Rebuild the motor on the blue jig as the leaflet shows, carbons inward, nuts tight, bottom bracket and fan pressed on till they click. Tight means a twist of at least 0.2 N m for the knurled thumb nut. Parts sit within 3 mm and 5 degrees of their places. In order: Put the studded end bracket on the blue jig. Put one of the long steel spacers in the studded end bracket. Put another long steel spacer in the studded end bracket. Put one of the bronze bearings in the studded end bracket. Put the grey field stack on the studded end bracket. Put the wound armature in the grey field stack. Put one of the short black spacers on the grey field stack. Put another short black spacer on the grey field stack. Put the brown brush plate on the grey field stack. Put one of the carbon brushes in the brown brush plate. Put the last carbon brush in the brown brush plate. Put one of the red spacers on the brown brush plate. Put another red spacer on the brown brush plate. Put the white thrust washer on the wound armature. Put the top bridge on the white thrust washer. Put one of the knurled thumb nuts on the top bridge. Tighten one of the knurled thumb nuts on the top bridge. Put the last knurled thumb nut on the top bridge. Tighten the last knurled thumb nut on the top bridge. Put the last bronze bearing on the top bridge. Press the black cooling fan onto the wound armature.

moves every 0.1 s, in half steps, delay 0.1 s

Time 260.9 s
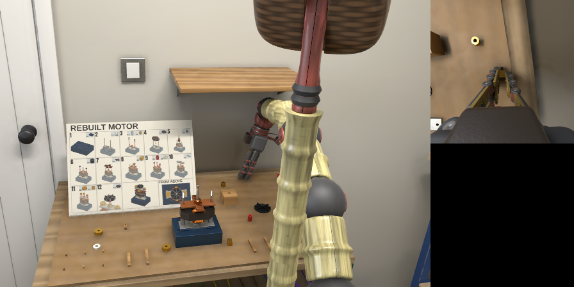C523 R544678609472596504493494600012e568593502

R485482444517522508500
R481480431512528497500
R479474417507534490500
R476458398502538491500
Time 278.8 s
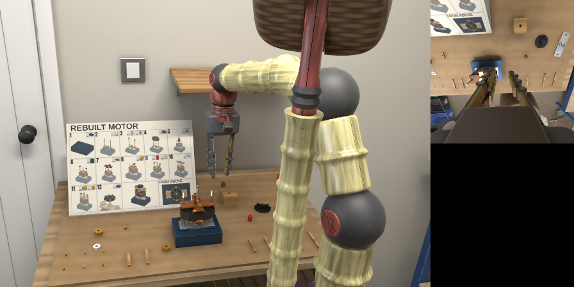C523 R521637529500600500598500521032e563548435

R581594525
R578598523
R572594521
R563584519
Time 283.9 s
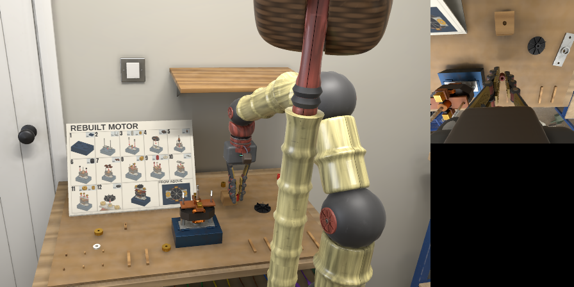C523 R529657533501600501598499522011e563551441

R400416470
R399422468
R401434462
R409446457
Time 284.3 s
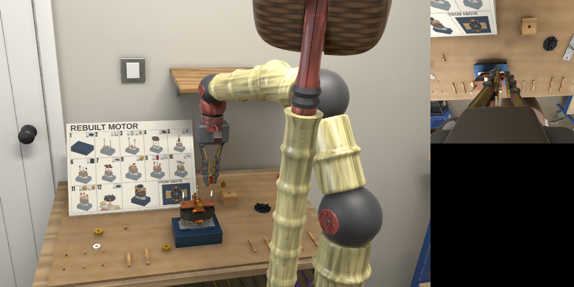C523 R504638526501600501598499522011e557549437

R429462452
R447480448
R467494448
R482500457
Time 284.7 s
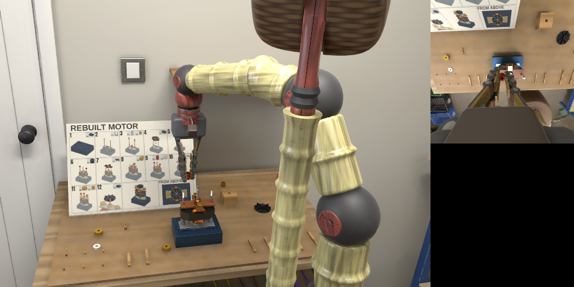C523 R492633517500600500598499522011e555549435

R494500475
hold
R503500500
hold
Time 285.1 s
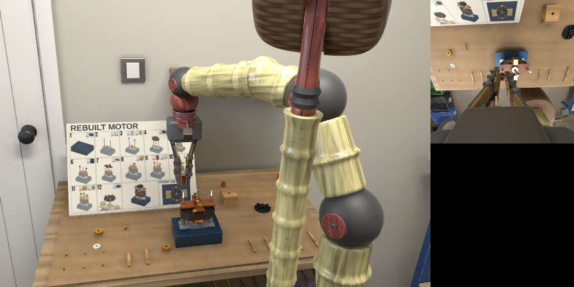C523 R490634512500600500598500522011e556548432

hold
hold
R504496498
R504494498
hold
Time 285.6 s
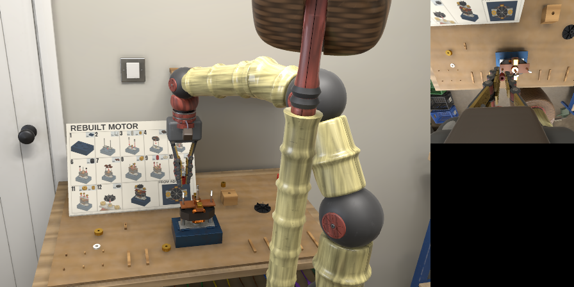C523 R490634512500600500598500522011e556548432

hold
hold
R505510496
R506522492
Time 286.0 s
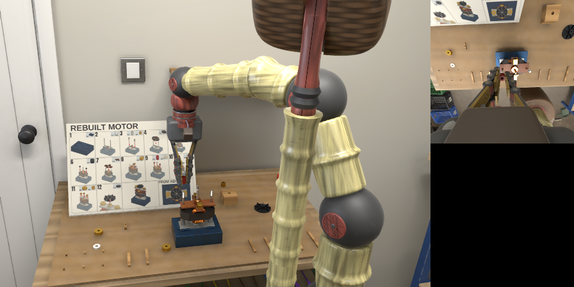C523 R490634512500600500598500522011e556548432

R504526491
R503522492500500500500
R504518495
R503514500
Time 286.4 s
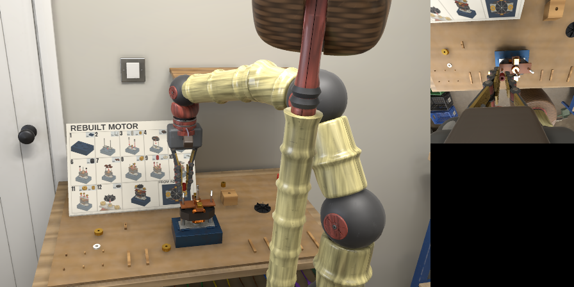C523 R490639511500600500598500522011e556549432

R503506500
hold
hold
hold
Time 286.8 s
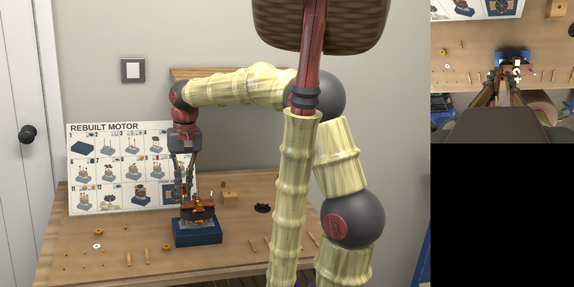C523 R490642511500600500598500522011e556549432

R504514498
R504530498
R504526498
hold
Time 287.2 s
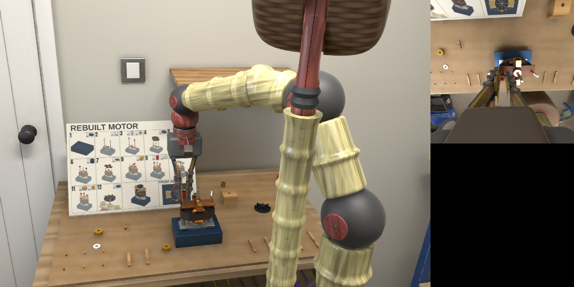C523 R490645511500600500598500522012e555549433

hold
R505504496504500501500
R505500496508500503500
R505500496498500503500
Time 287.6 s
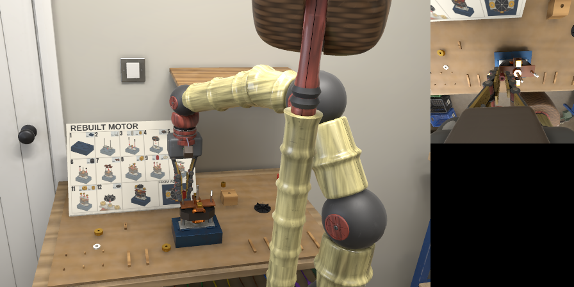C523 R490645511499600502598500522011e556549432

R506496499485500504500
R504498501489500494500
R502498497499500484500
R502500497504500491500
